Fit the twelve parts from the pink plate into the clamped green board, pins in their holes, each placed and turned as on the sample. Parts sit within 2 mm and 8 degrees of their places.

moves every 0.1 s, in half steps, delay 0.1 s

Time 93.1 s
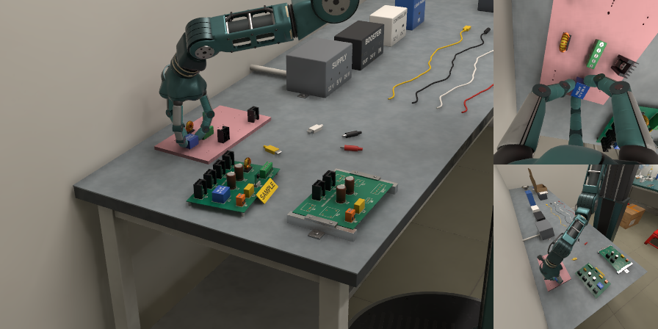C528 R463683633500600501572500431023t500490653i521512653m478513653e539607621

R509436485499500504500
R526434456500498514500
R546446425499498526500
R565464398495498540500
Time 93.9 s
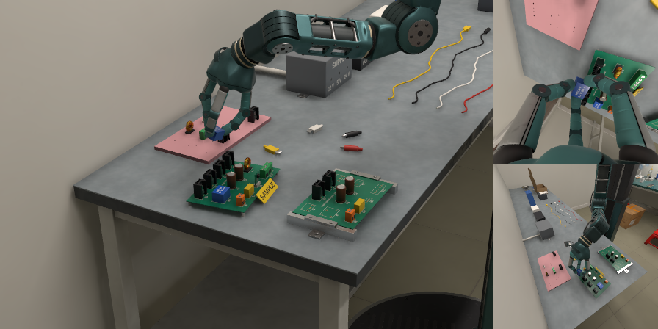C528 R482666602460591493568525431023t500490653i521512653m478513653e575623617

R594502391478494508500
R595502395486494487500
R597502395495494469500
R599504397508496455500
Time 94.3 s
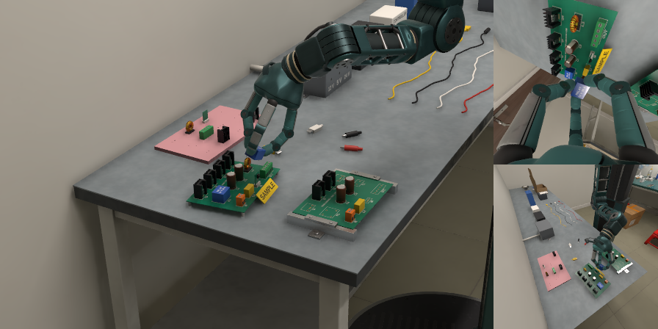C528 R502666580459589481570518431023t500490653i521512653m478513653e589624620

R603508400520496445500
R599518412525496448500
R590528424526498458500
R563542450517498472500
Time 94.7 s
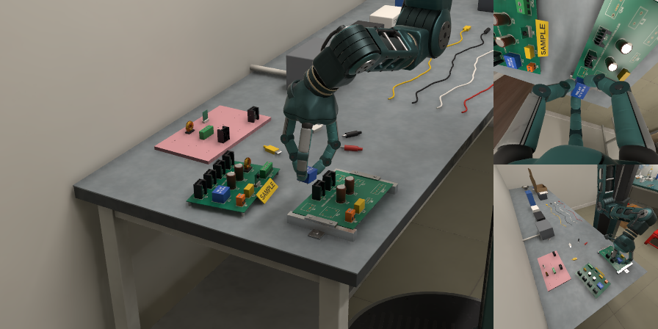C528 R523669561491599494575502434023t500490653i521512653m478513653e580623608

R535550476508500487500
R513544494
R502530498500500498500
R498518500
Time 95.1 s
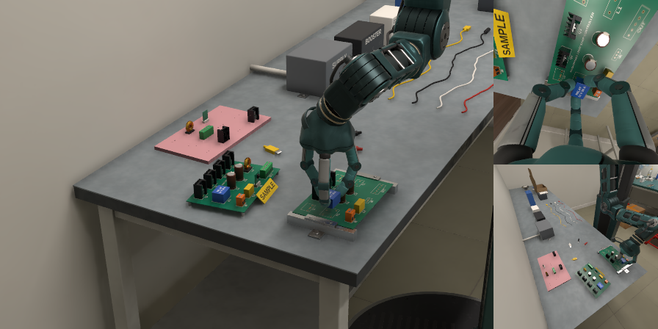C528 R530678556500600500575500434023t500490653i521512653m478513653e578621601

R498508500
R500502500
hold
hold
